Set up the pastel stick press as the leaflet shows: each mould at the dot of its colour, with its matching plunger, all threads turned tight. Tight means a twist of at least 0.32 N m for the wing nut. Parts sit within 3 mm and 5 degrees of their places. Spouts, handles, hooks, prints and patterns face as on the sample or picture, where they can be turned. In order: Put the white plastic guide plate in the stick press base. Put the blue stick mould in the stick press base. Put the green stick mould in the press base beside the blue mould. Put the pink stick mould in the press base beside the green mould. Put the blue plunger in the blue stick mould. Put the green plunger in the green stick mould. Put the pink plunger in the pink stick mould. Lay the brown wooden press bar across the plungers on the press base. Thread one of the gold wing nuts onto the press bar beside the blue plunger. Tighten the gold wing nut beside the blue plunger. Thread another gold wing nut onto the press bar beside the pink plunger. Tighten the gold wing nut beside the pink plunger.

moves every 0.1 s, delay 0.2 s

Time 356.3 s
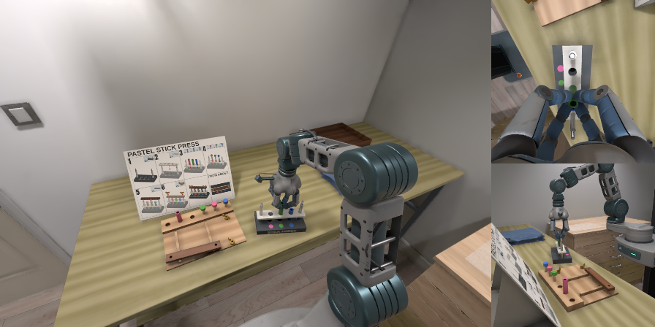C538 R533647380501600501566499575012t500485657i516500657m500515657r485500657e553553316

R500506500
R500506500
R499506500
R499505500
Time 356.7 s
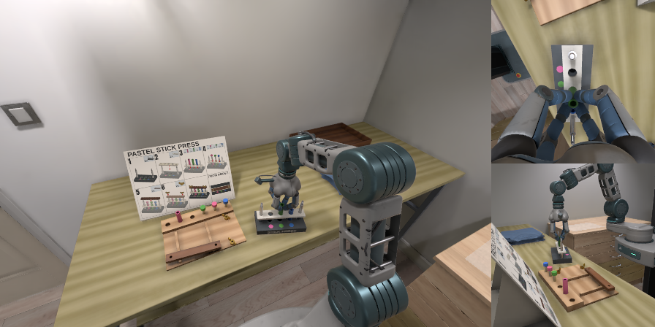C538 R533649380501600501566499575012t500485657i516500657m500515657r485500657e553554317

R500505500
R500505500
R500506500
R500506500
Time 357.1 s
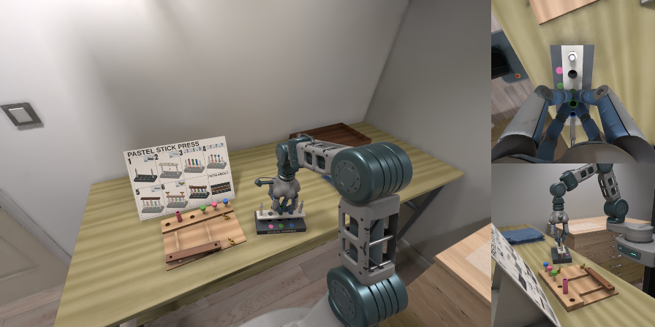C538 R533651380501600501566499575012t500485657i516500657m500515657r485500657e552554318

R500506499
R500506499
R500506500
R500505500
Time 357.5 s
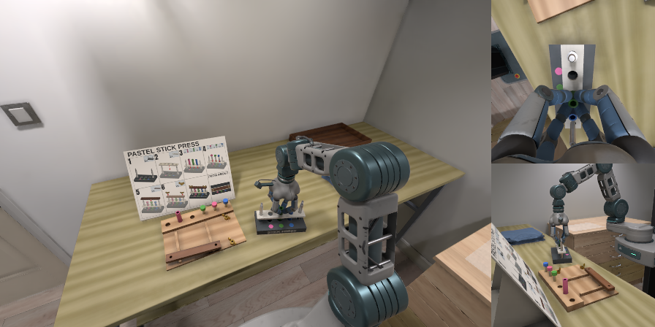C538 R533654380501600501566499575012t500485657i516500657m500515657r485500657e552555319

R500504500
R500503500
hold
R500501500
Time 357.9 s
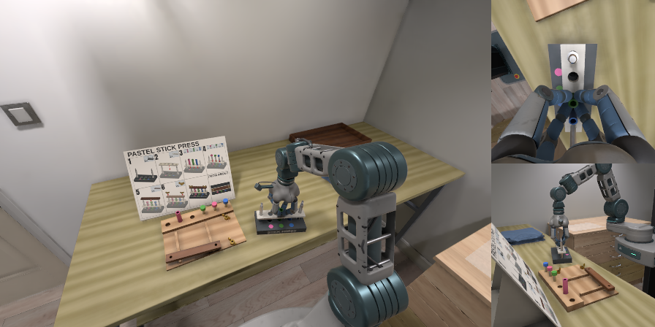C538 R533656380501600501566499575012t500485657i516500657m500515657r485500657e552555320

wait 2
Rt500505498i491500496m500491496r509500496
Rt500499500i500500501m500499500r500500501
Rt500498500i502500500m500502500r498500500
Rt500496500i504500500m500504500r496500500
Rt500490500i511500499m500511499r490500499
Rt500489500i512500499m500512499r488500499
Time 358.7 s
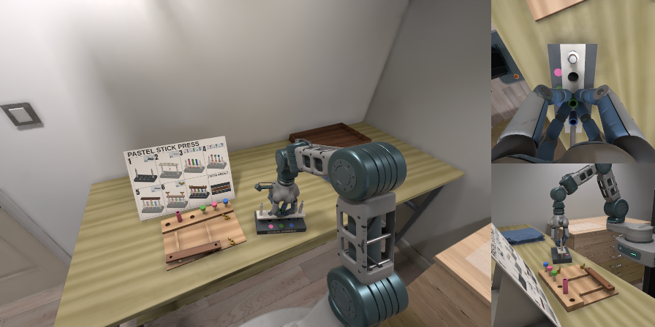C538 R533656380501600501566499575016t500482657i518500657m500518658r482500657e552555320

Rt500493500i508500500m500508500r492500500
Ri503500500
R500496500
R500490500
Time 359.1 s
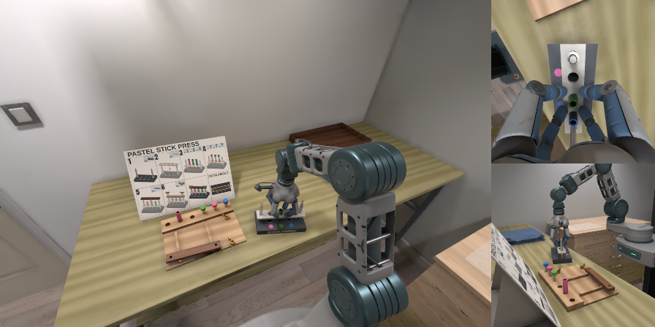C538 R533657380501600501566499575036t500473657i528500657m500528657r472500657e552555320

R500480501500499500500
R500469501
R498459500500497500500
R496450499502496501500
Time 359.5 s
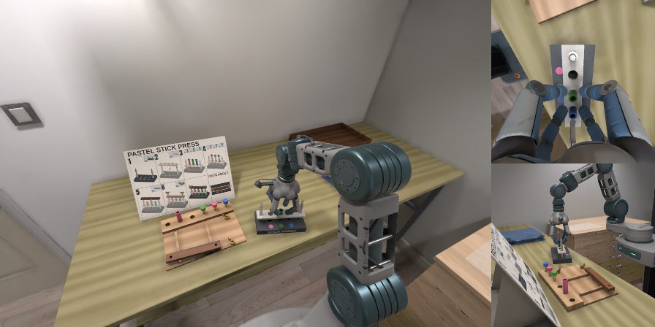C538 R533649380501600501566499575036t500473657i528500657m500528657r472500657e552553317

R487454499506496502500
R474468498512496503500
R463486498516496504500
R459498497518496505500
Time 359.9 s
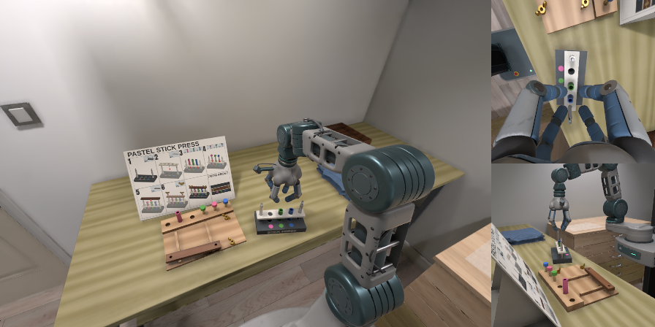C538 R527631380498599511561493579036t500473657i528500657m500528658r472500657e554550308

R457505498518496507500
R454508498517496509500
R450510498515496510500
R446510498513495511500
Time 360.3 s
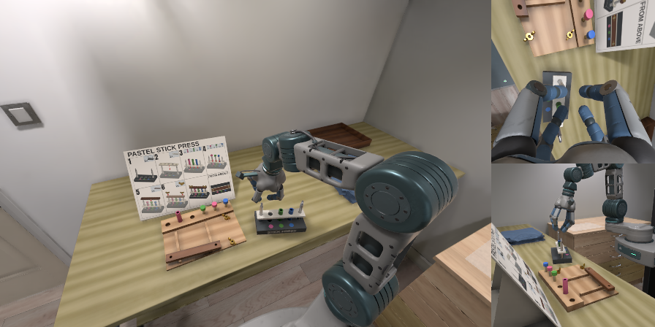C538 R512631380490594532558480579036t500473657i528500657m500528658r472500657e555549301

R444510498509495510500
R443510498505494509500
R443511500500494506500
R443510500496494503500
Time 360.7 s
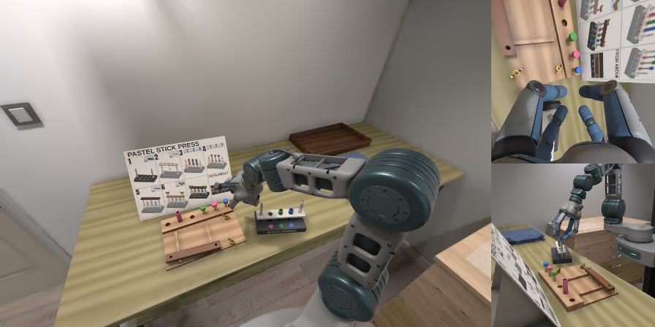C538 R486636380473585546556475579036t500473657i528500657m500528658r472500657e549549304

R443510500492495499500e460510529
R443509500488495496500e454514532
R445509501486495492500
R447508502486495490500
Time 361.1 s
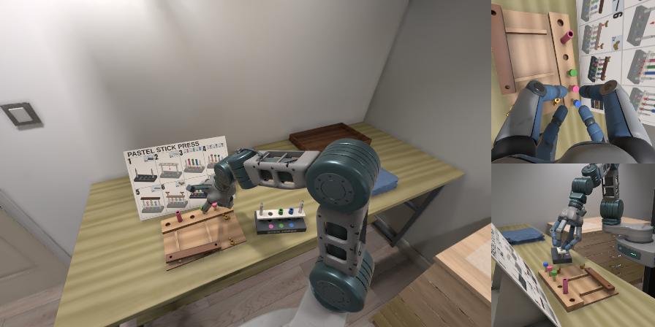C538 R465639379470588536551482584036t500473657i528500657m500528658r472500657e538551313

R450508501486496488500
R454507501487497487500
R458507501488497487500
R463508500489497487500
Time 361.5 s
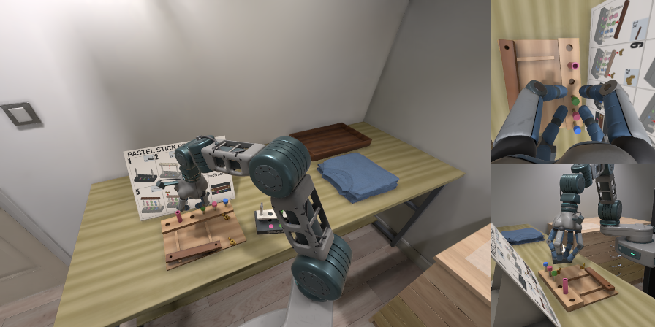C538 R442643379485598513543495590036t500473657i528500657m500528658r472500657e508561330

R472510500492498490500
R484513500496498494500
R494511501498499498500
hold
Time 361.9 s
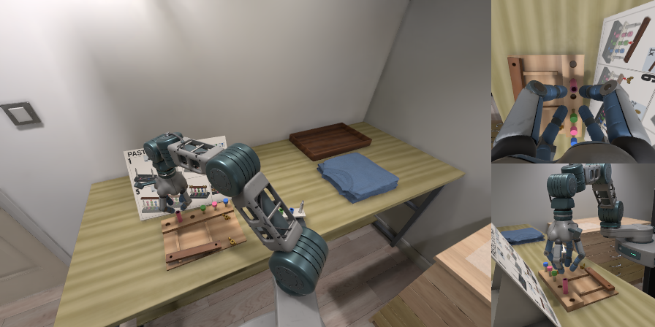C538 R430648379500600500539500592036t500473657i528500657m500528658r472500657e489570338

hold
hold
hold
hold
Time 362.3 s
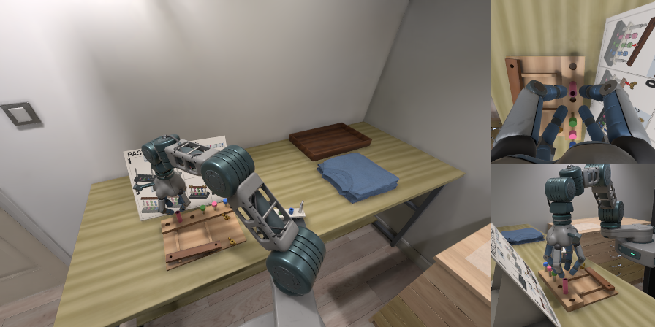C538 R430649379500600500539500592036t500473657i528500657m500528658r472500657e488571339

R501506500
R501512500
R501516500
R500517500
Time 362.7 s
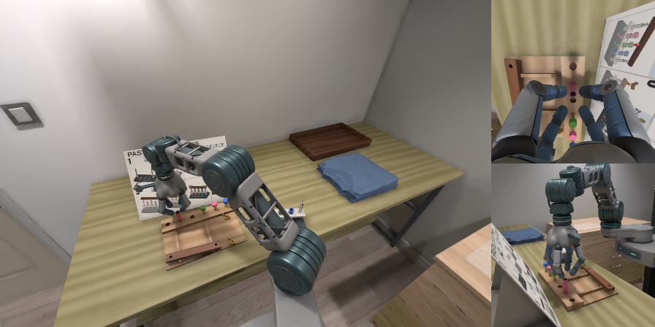C538 R430651379500600500539500592036t500473657i528500657m500528658r472500657e488571339

R500515500
R500512500
R500507500
hold
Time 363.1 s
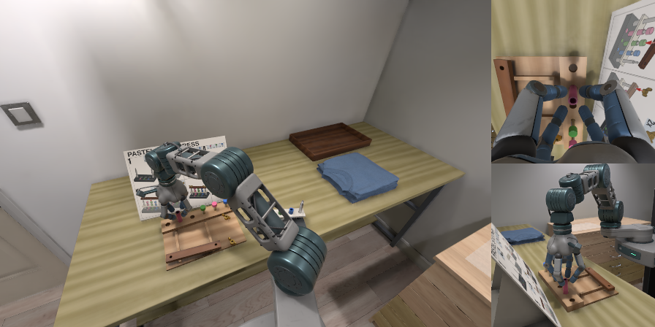C538 R430658379500600500539501592036t500473657i528500657m500528658r472500657e487573340

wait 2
Rt500504500i496500500m500495500r504500500
hold
Rt500504500m500495500r505500500
Rt500505500i496500500m500495500r505500500
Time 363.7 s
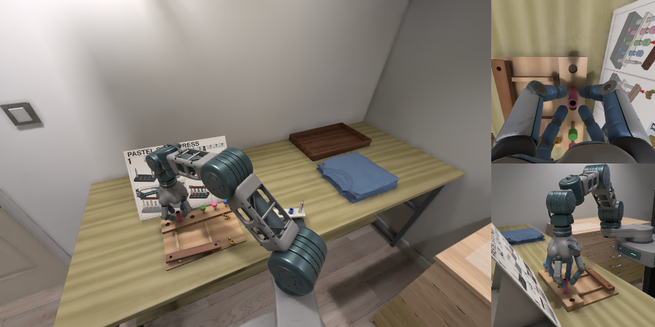C538 R430658379500600500539500592031t500475657i525500657m500525658r474500657e487573340

Ri496500501m500495500r504500500
Rt500505500m500495500r505500500
Rt500505500i496500500m500495500r505500500
Rt500505500i495500500m500495500r505500500
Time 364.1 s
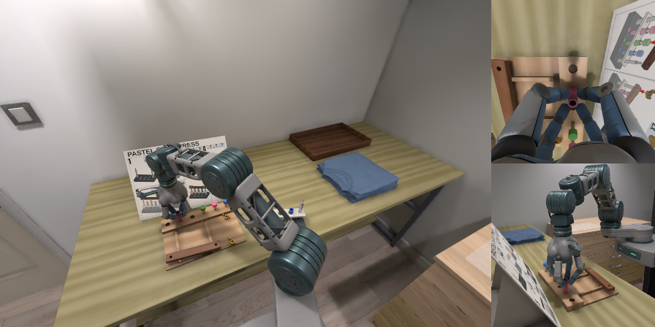C538 R430658379500600500539500592020t500480657i521500658m500520658r479500657e487573340

Rt500505500i494500500m500495500r505500500
Rt500499500i495500500m500499500r505500500
Rt500501499i499500499m500497498r501500499
Rt500506497i493500496m500490495r507500496
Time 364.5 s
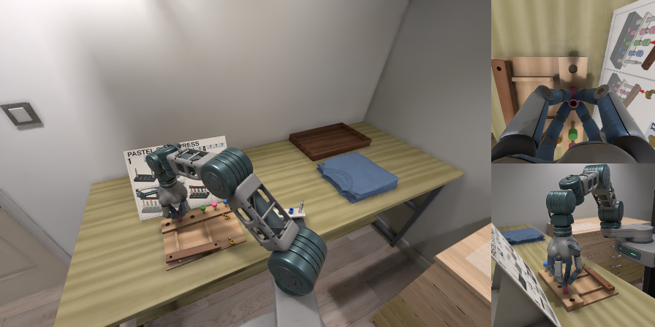C538 R430658379500600500539500592014t500484658i517500658m500517659r483500658e487573340

Rt500511495i486500492m500484492r514500492
Rt500513494i482500490m500480490r518500490
R500496500t500512494
R500490500m500481490e502501500
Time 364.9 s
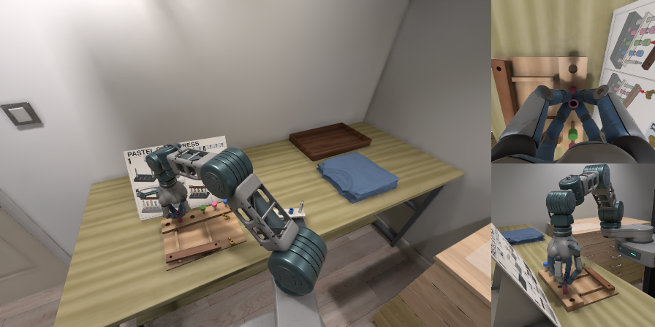C538 R430658379500600500539500592012t500485657i516500657m500516658r485500657e487573340

R500481500
R501472500500501500500
R508468501503502502500
R520472502506503507500
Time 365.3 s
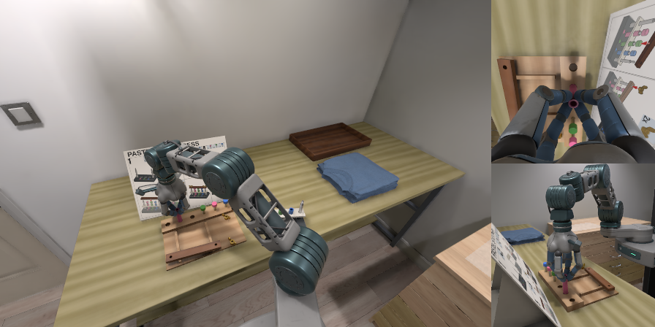C538 R430653379500600500539500592011t500485657i516500657m500516658r485500657e488573339

R533480504509504511500
R539488505511504513500
R541495505513503513500
R543496506514503513500
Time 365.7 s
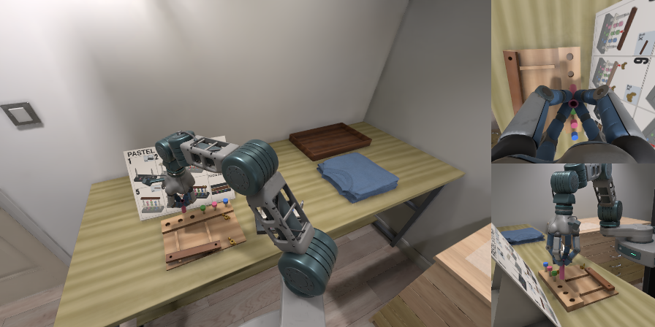C538 R441642381486598512544495590011t500485657i516500657m500516658r485500657e506562331

R547496507514504512500
R551495507513504510500
R553495507512504507500
R554495508511505505500
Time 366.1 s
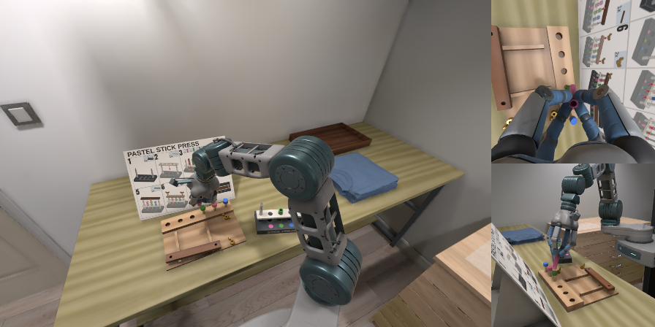C538 R457641384473591530550486586011t500485657i516500657m500516658r485500657e524555323

R553495508508505502500
R553495508505505498500
R553495509501506495500
R553495510496506493500
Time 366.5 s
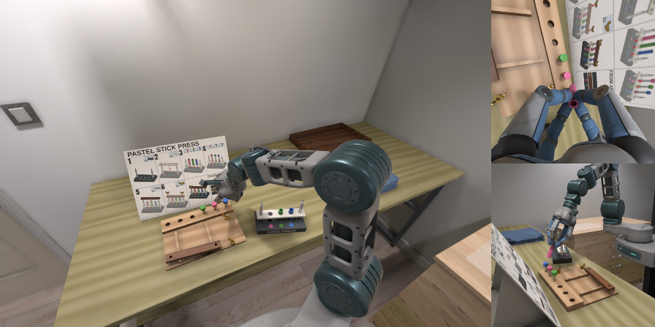C538 R482638388471584546557477579011t500485657i516500657m500516658r485500657e544551310

R552494510492505492500
R551494510489505491500
R549495509486505490500
R546496507484504491500
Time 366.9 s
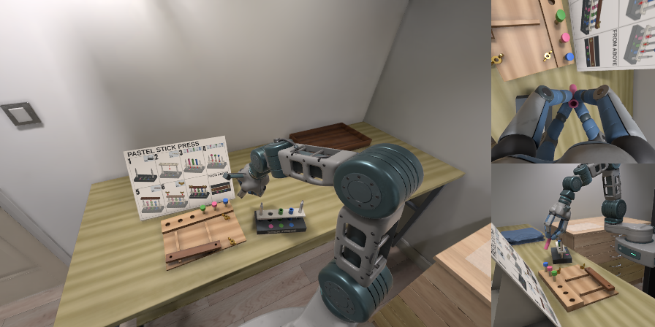C538 R505636392483590539560478577011t500485657i516500657m500516658r485500657e550550309

R537498498483504493500e502506516
R526501483482504494500
R515505472483504495500
R506510471484504495500
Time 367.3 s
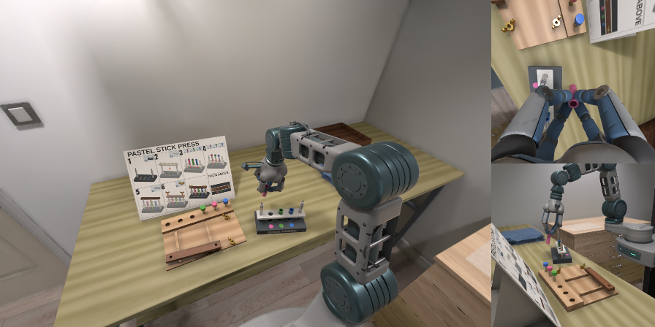C538 R521635390495598517563490577011t500485657i516500657m500516658r485500657e550552314

R502514478488503496500
R500515488493502498500
R500512495
hold
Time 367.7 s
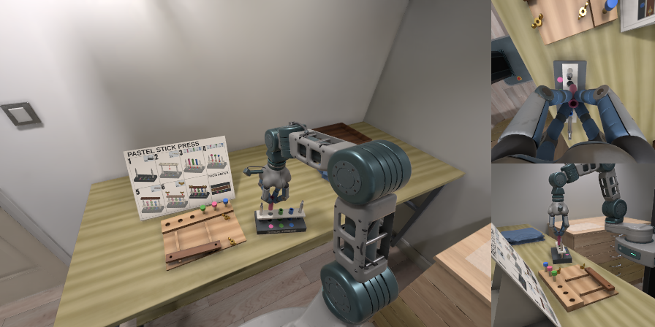C538 R523640380500600500566499575011t500485657i516500657m500516658r485500657e549552317

hold
hold
R499500500
hold
R499501500501500499500
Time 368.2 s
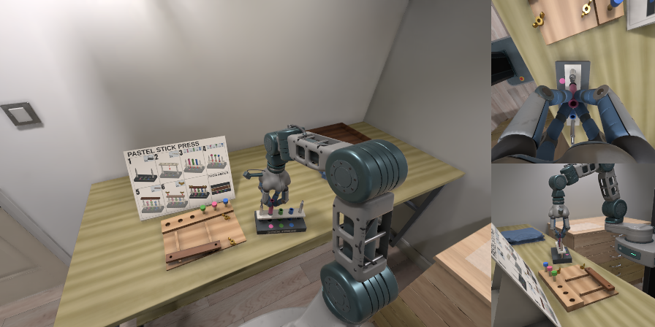C538 R523642380500600500566500575011t500485657i516500657m500516658r485500657e549553317

R499501499
R499501499
R500502500
R500504500
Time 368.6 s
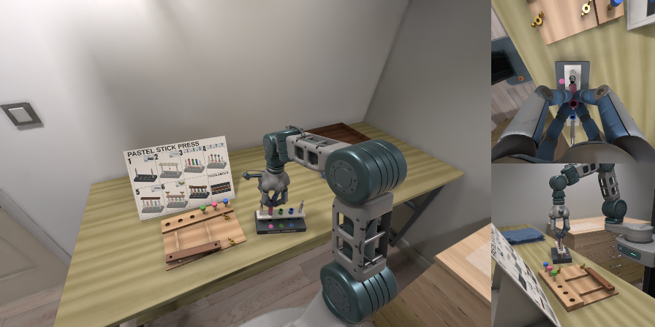C538 R523642379501600501566499575011t500485657i516500657m500516658r485500657e549552317

R500505500
R500505500
R500505500
R500506500
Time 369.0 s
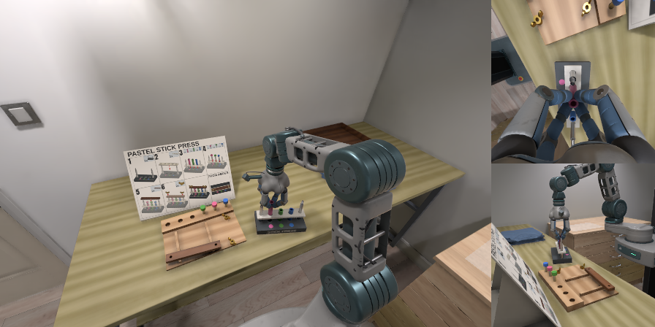C538 R523644380501600501566499575011t500485657i516500657m500516658r485500657e548553317

R500506500
R500506500
R500506500
R500506499i484499492m499481489r517499491
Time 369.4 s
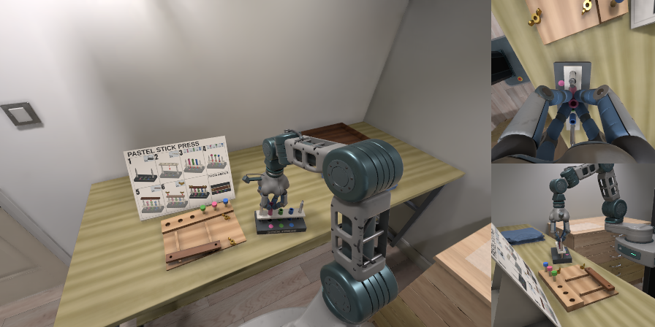C538 R523647380501600501566499575011t500485657i516500657m500516658r485500657e548553318

R500505499
R500505500
R500506500
R500506500
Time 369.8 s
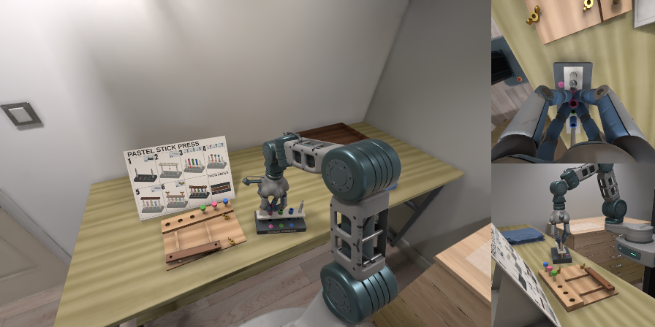C538 R523649379501600501566499575011t500485657i516500657m500515658r485500657e548553319

R500506500
R500506500
R500506500
R500505500
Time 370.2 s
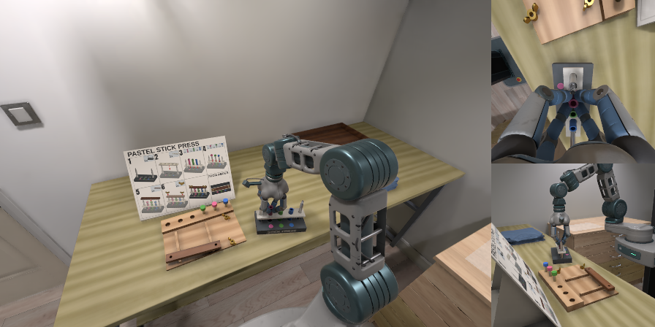C538 R523652379501600501566499575011t500485657i516500657m500515658r485500657e547554320

R500505500
R500506500
R500506500
R500505500
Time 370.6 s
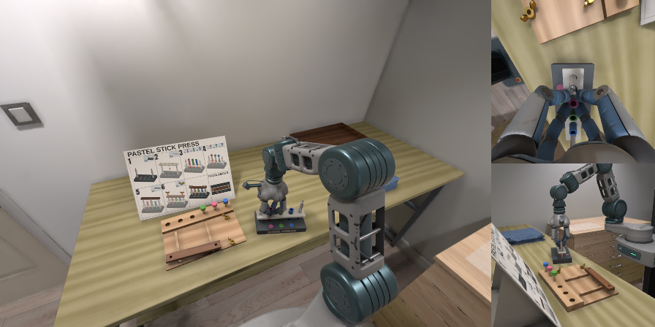C538 R523654379501600501566499575011t500485657i516500657m500515658r485500657e547554321

R500504500
R500503500
hold
Ri484499491r517499491
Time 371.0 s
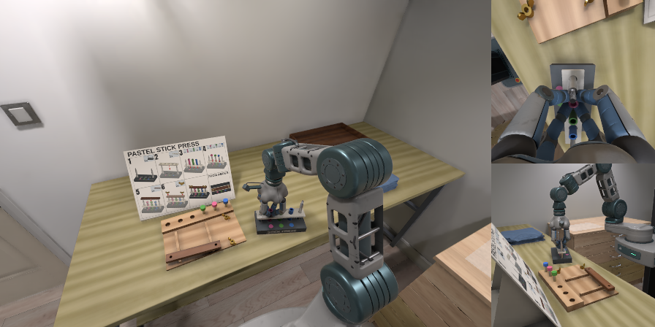C538 R523656379501600501566499575011t500485657i516500657m500515658r485500657e547555322

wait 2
Rt500506497i492499496m500490495r509499496
Rt500499500i500500501m500501500r500500499
Rt500498500i502500500m500502500r498500500
Rt500496500i504500500m500504500r496500500
Rt500490500i510500499m500510499r490500500
Rt500488500i512500500m500512500r488500500
Rt500491500i508500500m500509500r491500500
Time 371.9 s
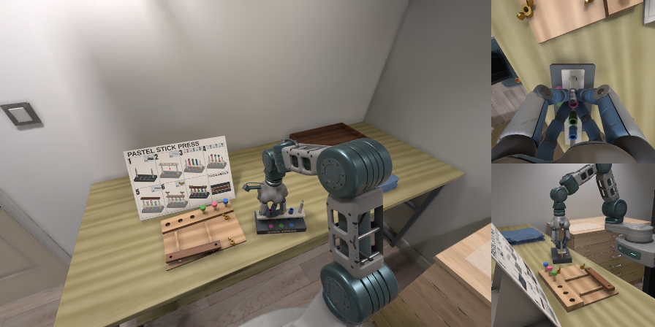C538 R523656379501600501566499575018t500482657i519500657m500519658r482500657e547555322

Rt500496500m500504500
hold
hold
R500496500
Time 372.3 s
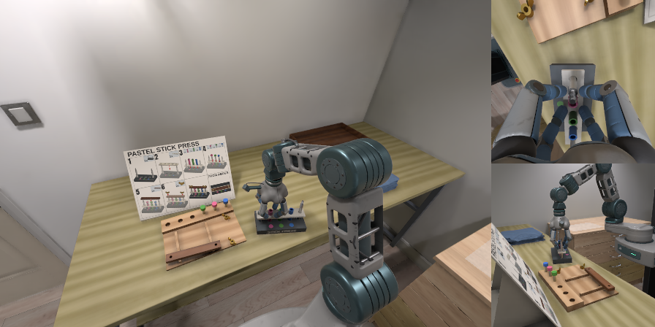C538 R523656379501600501566499575038t500471657i528500657m500528658r472500657e547555322

R500490500
R500480500500499499500
R500469499500498499500
R498458500501496500500
R496450501503494501500
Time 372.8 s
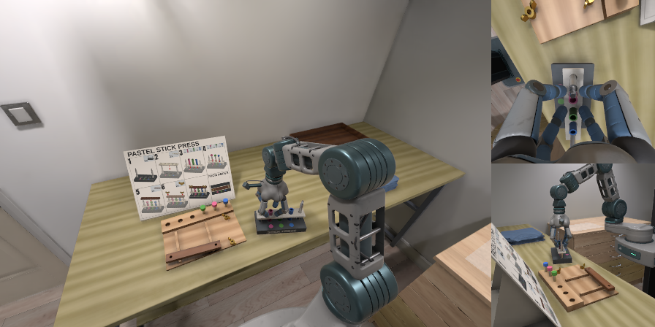C538 R523650379502600501565498576038t500471657i528500657m500528658r472500657e548553318

R489457504507493502500
R481474507512493504500
R473493509516494505500
R468506511518495506500
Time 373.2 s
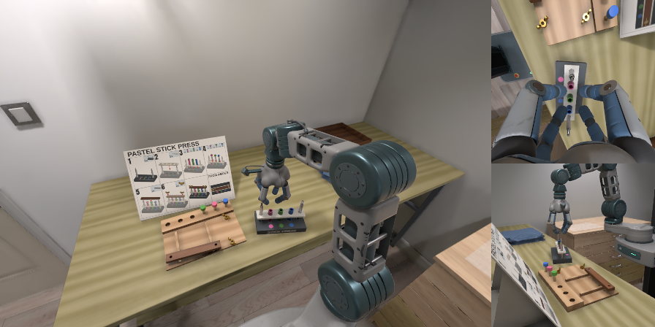C538 R521634380500600506560495580038t500471657i528500657m500528658r472500657e550551312

R463514513516494507500
R456519516512493507500
R452522518504493504500
R451522520495494499500e464515541
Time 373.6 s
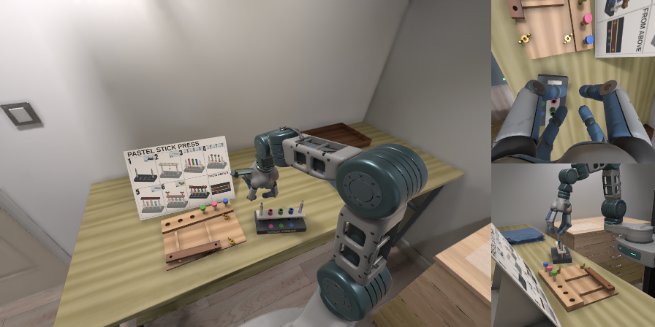C538 R505635386489595530553480582038t500471657i528500657m500528658r471500657e548550310

R455520520488494495500
R462518517485495493500
R467515514485496492500
R472514512485496491500
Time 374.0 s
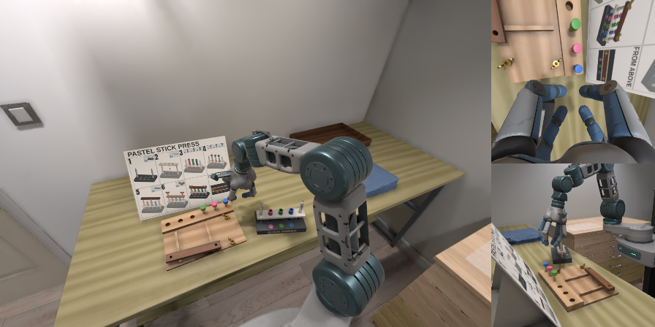C538 R486644394489597520545486588038t500471657i528500657m500528658r471500657e531557328

R480514508489497493500
R489516505494497496500
R496512501498498499500
R500505500499499500500
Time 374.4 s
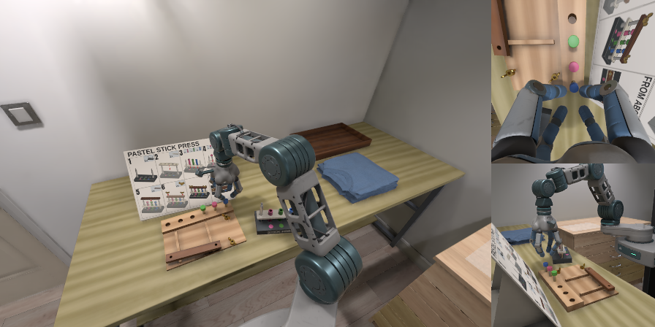C538 R476650398500600501540499592038t500471657i528500657m500528658r471500657e518565341

R500501500
hold
hold
R501506500
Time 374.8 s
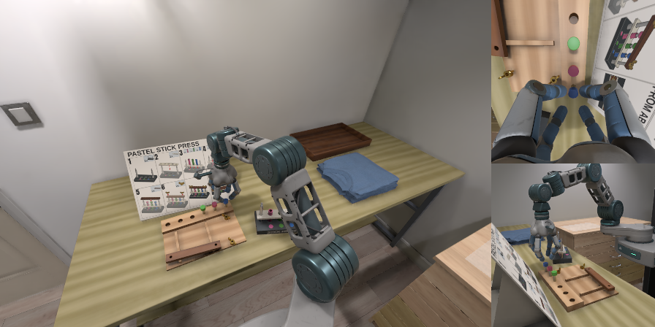C538 R476652398500600500538500592038t500471657i528500657m500528658r471500657e517566343

R501511501
R501516501
R501516500
R501515500
